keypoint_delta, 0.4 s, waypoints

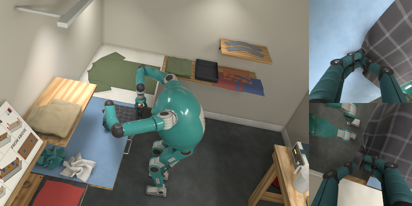R 83 1519 1688, 11 99 -2, -97 10 -21, 12, tips 0 -14 144, 12 15 146, -12 15 147. L -162 1533 1465, 0 100 0, 81 0 59, 0, tips 0 9 146, 12 -4 147, -12 -3 146. Base. Camera 2351, 8 64 76, 99 -13 0

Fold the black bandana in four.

R499499501524497506476502495t500487501i500511501m500512499 L500503499500500500500500500t500475485i500519490m500516491
